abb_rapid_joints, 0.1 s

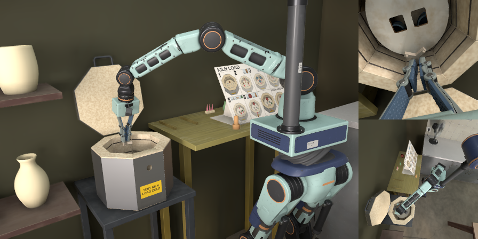R joints -70 57 -16 62 0 53 55, 409 576 941, 27 3 -96, -12 99 0, 7. Torso joints 397. Base. Camera -823 891 1370, 87 -40 -28, -43 -90 -5
MoveAbsJ [-69.6,57.1,-15.5,61.5,0.3,53.3,55.2], vmax, fine, tool0;
g_MoveTo 6.5;
Set_torso [396.6];
Set_base [0.0,0.0,0.0];

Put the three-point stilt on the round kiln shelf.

MoveAbsJ [-70.1,58.9,-15.9,61.9,-0.1,51.3,56.1], vmax, fine, tool0;
g_MoveTo 0.0;
Set_base [-0.1,-0.1,0.0];
